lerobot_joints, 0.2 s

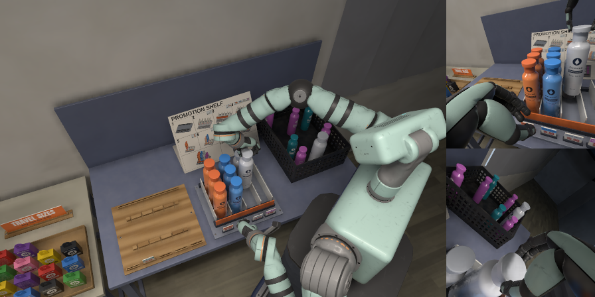R joints 109 15 -128 66 -80 109 -41, 454 -102 310, 0 0 -100, -60 -80 0, 38, tips 13 14 104, 20 65 105, 5 64 105. L joints -17 22 -25 139 32 -76 74, 291 108 225, 8 -57 -82, -99 -16 1, 13, tips 13 -27 104, 20 -52 106, 6 -52 105. Torso joints 440. Base. Camera 48 576 1348, 38 -49 -79, -80 -60 -1
{"right_j1.pos": 108.6, "right_j2.pos": 15.3, "right_j3.pos": -128.3, "right_j4.pos": 65.5, "right_j5.pos": -80.1, "right_j6.pos": 108.6, "right_j7.pos": -40.7, "right_grip.pos": 47, "right_thumb_x.pos": 13.4, "right_thumb_y.pos": 13.9, "right_thumb_z.pos": 104.3, "right_index_x.pos": 20.2, "right_index_y.pos": 65.0, "right_index_z.pos": 105.4, "right_middle_x.pos": 5.5, "right_middle_y.pos": 63.8, "right_middle_z.pos": 105.4, "left_j1.pos": -17.4, "left_j2.pos": 21.7, "left_j3.pos": -25.0, "left_j4.pos": 139.0, "left_j5.pos": 32.5, "left_j6.pos": -75.9, "left_j7.pos": 73.8, "left_grip.pos": 16, "left_thumb_x.pos": 12.7, "left_thumb_y.pos": -27.0, "left_thumb_z.pos": 104.5, "left_index_x.pos": 19.9, "left_index_y.pos": -52.0, "left_index_z.pos": 105.6, "left_middle_x.pos": 5.6, "left_middle_y.pos": -52.2, "left_middle_z.pos": 105.1, "t1.pos": 439.8, "forward.pos": 0.0, "left.pos": 0.0, "turn_left.pos": 0.0}

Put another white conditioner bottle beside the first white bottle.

{"right_j1.pos": 107.7, "right_j2.pos": 14.9, "right_j3.pos": -128.4, "right_j4.pos": 65.3, "right_j5.pos": -80.6, "right_j6.pos": 107.7, "right_j7.pos": -40.7, "right_grip.pos": 28, "right_thumb_x.pos": 15.1, "right_thumb_y.pos": 41.8, "right_thumb_z.pos": 96.3, "right_index_x.pos": 18.2, "right_index_y.pos": 50.3, "right_index_z.pos": 102.6, "right_middle_x.pos": 5.3, "right_middle_y.pos": 50.0, "right_middle_z.pos": 101.3, "left_j1.pos": -17.4, "left_j2.pos": 21.7, "left_j3.pos": -25.1, "left_j4.pos": 139.0, "left_j5.pos": 32.5, "left_j6.pos": -75.9, "left_j7.pos": 73.8, "left_grip.pos": 15, "left_thumb_x.pos": 12.8, "left_thumb_y.pos": -26.8, "left_thumb_z.pos": 104.5, "left_index_x.pos": 19.9, "left_index_y.pos": -52.1, "left_index_z.pos": 105.5, "left_middle_x.pos": 5.6, "left_middle_y.pos": -52.3, "left_middle_z.pos": 105.1, "t1.pos": 439.9, "forward.pos": -0.1, "left.pos": 0.0, "turn_left.pos": 0.0}
